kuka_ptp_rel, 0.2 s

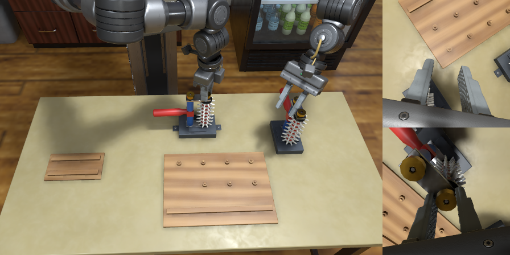R joints 106 -14 -101 101 -73 12 159, 379 84 940, 0 0 -100, -72 69 0, 25. L joints 114 54 -115 112 -49 11 -88, 545 263 999, 25 -44 -86, -87 -50 0, 32. Torso joints 706. Base. Camera 1020 -176 1672, -57 19 -80, 29 96 2

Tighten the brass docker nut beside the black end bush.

R: PTP_REL {A1 0.06, A2 0.00, A3 -0.05, A4 0.05, A5 0.09, A6 0.04, A7 -0.84}
R: GRIP(0.0)
